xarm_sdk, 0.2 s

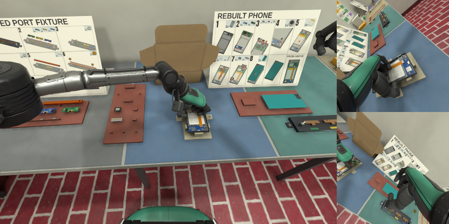R 432 -357 291, -1 0 -100, 98 17 -1, 24, tips 17 20 106, 16 73 108, 6 44 74, -10 40 66, -21 39 59. L 470 -88 28, -1 5 -100, -14 99 5, 24, tips 16 -19 106, 17 -73 106, 7 -44 74, -10 -40 66, -22 -39 60. Base. Head 0 45. Camera 138 0 495, 60 0 -80, 0 -100 0
right.set_servo_cartesian([432.3, -357.2, 290.6, -179.6, -0.2, 100.0])
right.set_gripper_position(209)
right.move_thumb(17.0, 19.8, 106.3)
right.move_index(16.4, 73.4, 107.7)
right.move_middle(6.2, 43.5, 74.2)
right.move_ring(-9.8, 40.1, 65.9)
right.move_little(-21.1, 39.0, 59.3)
left.set_servo_cartesian([469.7, -87.8, 28.4, 177.2, -0.4, -171.9])
left.set_gripper_position(210)
left.move_thumb(16.2, -19.4, 106.3)
left.move_index(16.8, -72.5, 105.7)
left.move_middle(6.6, -43.7, 73.9)
left.move_ring(-9.8, -39.8, 66.0)
left.move_little(-21.5, -38.9, 59.8)
base.move(0.0, 0.0, 0.0)
head.move(0.0, 45.0)

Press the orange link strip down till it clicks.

right.set_servo_cartesian([433.8, -357.6, 290.6, -179.5, -0.2, 100.0])
right.move_thumb(17.0, 19.9, 106.3)
right.move_index(16.5, 73.9, 107.7)
right.move_middle(6.2, 43.5, 74.3)
right.move_ring(-9.9, 40.0, 65.6)
right.move_little(-20.8, 39.0, 59.3)
left.set_servo_cartesian([469.8, -85.6, 41.0, 176.1, -0.6, -172.0])
left.set_gripper_position(229)
left.move_thumb(16.6, -19.2, 105.8)
left.move_index(16.0, -76.2, 110.9)
left.move_middle(6.6, -43.7, 74.0)
left.move_ring(-9.9, -40.0, 65.9)
left.move_little(-21.1, -39.2, 59.8)
base.move(0.1, -0.2, 0.0)
head.move(0.0, 44.9)
